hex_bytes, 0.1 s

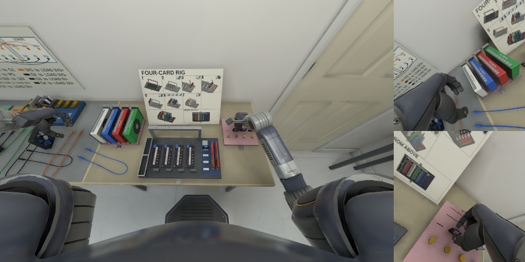R 217 597 405, 0 100 0, 1 0 100, 6, tips 15 31 124, 15 62 126, 7 43 74, -10 40 66, -22 39 59. L -530 438 288, 0 100 0, 0 0 -100, 37, tips 15 -21 124, 24 -73 125, 7 -73 125, -10 -40 66, -22 -39 60. Base. Head 0 57. Camera 646, 0 84 54, 100 0 0

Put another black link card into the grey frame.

80180080D800800800EE18008008008008008008008008008008008008008008008008008008008008009DC800800800800800800800800800800800800800800800800800800800800
